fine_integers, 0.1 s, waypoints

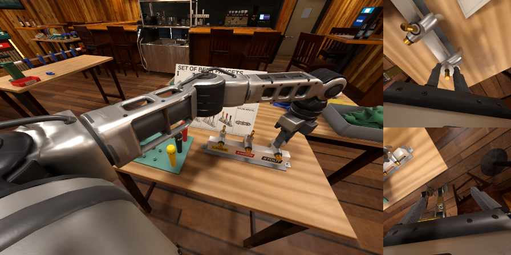R 377 -281 310, 0 0 -100, 0 -100 0, 110. L 534 -43 118, 0 0 -100, 87 -49 0, 29. Base. Head 34 42. Camera 109 47 456, 61 42 -67, 57 -82 0
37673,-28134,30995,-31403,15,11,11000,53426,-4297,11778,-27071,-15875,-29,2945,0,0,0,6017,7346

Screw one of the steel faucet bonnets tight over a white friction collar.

37594,-28126,31042,-31408,10,13,11000,53477,-4297,11792,-30631,-6849,-30,0,14,-2,6,5997,7334
